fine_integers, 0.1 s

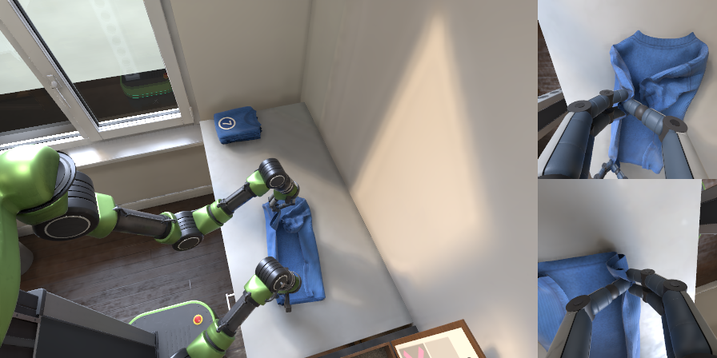R 533 35 846, -19 3 -98, -97 15 19, 0, tips 0 -5 141, 12 7 144, -12 8 144. L 613 319 924, -18 3 -98, 97 -15 -18, 0, tips 0 4 141, 12 -7 144, -12 -6 144. Base. Camera 431 -192 1925, 15 54 -83, 97 -25 1
53251,3456,84645,19593,-22809,-2221,0,0,-496,14093,1152,687,14395,-1152,779,14428,61259,31876,92356,-22703,-19537,1690,0,0,352,14079,1151,-735,14434,-1151,-587,14379,0,0,0

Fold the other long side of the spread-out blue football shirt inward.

54297,3266,84414,19465,-22651,-2512,0,0,699,13482,1152,-404,13895,-1151,-404,13906,64504,31361,91335,-22844,-19134,1833,0,0,-723,13543,1151,430,13905,-1152,450,13900,0,3,0
